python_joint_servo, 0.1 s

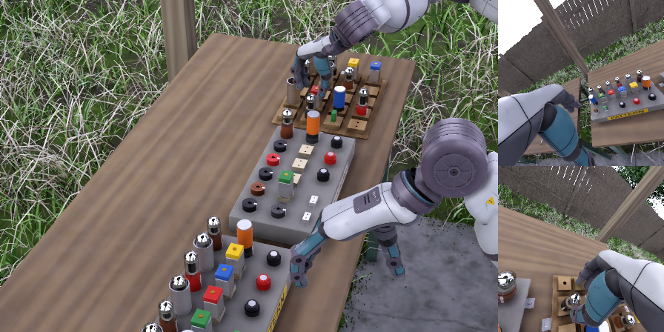R joints 147 59 -104 107 -116 93 -86, 780 -384 96, 1 0 -100, 66 -75 0, 47, tips 21 24 153, 34 91 155, 9 92 154. L joints 135 63 -63 84 78 -91 18, 799 496 308, 0 0 -100, -100 0 0, 119, tips 22 14 152, 30 -130 154, 6 -130 154. Torso joints 282. Base. Camera 935 1224 1062, 1 -79 -61, -100 0 -2
right.servo_j([2.564, 1.037, -1.820, 1.869, -2.024, 1.630, -1.502])
right.gripper.move(0.047)
right.move_thumb(0.021, 0.024, 0.153)
right.move_index(0.034, 0.091, 0.155)
right.move_middle(0.009, 0.092, 0.154)
left.servo_j([2.358, 1.098, -1.093, 1.473, 1.353, -1.586, 0.321])
left.gripper.move(0.119)
left.move_thumb(0.022, 0.014, 0.152)
left.move_index(0.030, -0.130, 0.154)
left.move_middle(0.006, -0.130, 0.154)
torso.move(0.282)
base.move(0.000, 0.000, 0.000)

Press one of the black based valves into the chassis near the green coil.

right.servo_j([2.534, 1.040, -1.827, 1.875, -2.047, 1.611, -1.483])
right.gripper.move(0.032)
right.move_thumb(0.021, 0.033, 0.153)
right.move_index(0.034, 0.083, 0.154)
right.move_middle(0.009, 0.084, 0.155)
left.servo_j([2.358, 1.097, -1.093, 1.472, 1.353, -1.586, 0.321])
